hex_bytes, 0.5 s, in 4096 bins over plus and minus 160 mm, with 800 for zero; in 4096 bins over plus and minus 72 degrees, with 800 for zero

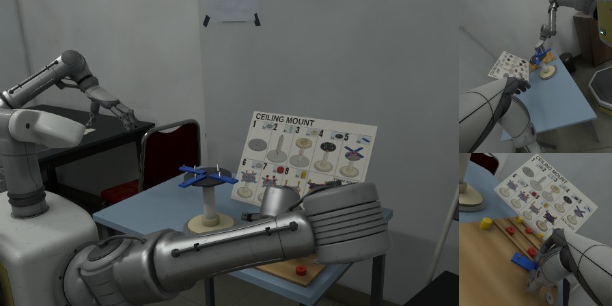R 144 588 1011, 14 98 16, 41 -20 89, 5, tips 17 35 122, 19 67 124, 7 47 74, -11 44 66. L -411 376 1430, 0 100 0, -93 0 38, 104, tips 6 35 118, 25 -136 118, 7 -137 118, -12 -138 114. Base. Camera 611, -1 31 95, 100 5 0

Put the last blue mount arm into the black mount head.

7F780A7D3800800800FFF80D8447EF80C7BD7E280080E7DE80080C7E4800800800800800800000800800800800800800800800800800800800800800800
